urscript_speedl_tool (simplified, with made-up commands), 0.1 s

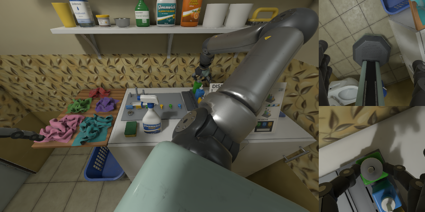R 309 403 741, 17 86 48, 95 -1 -32, 30, tips 0 -25 145, 23 83 143, 0 23 146, -23 86 142. L -392 278 102, 0 100 0, 49 0 87, 126, tips 0 76 145, 23 -74 147, 0 -74 147, -23 -74 147. Base. Head -61 42. Camera 1409, 0 68 74, 100 0 0

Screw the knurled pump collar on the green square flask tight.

right: speedl(in_tool([0.000, 0.000, 0.000, -0.58, -0.02, 1.00]), a=5)
right: rq_move(224)
right: set_thumb([0.000, 0.000, 0.000])
right: set_index([0.000, -0.011, 0.004])
right: set_middle([0.000, 0.000, 0.000])
right: set_ring([0.000, 0.000, 0.000])
left: speedl(in_tool([0.000, 0.000, 0.000, 0.00, 0.00, 0.00]), a=5)
left: rq_move(0)
left: set_thumb([0.000, 0.000, 0.000])
left: set_index([0.000, 0.000, 0.000])
left: set_middle([0.000, 0.000, 0.000])
left: set_ring([0.000, 0.000, 0.000])
set_base([0.000, 0.000, 0.00])
set_head([0.00, 0.00])
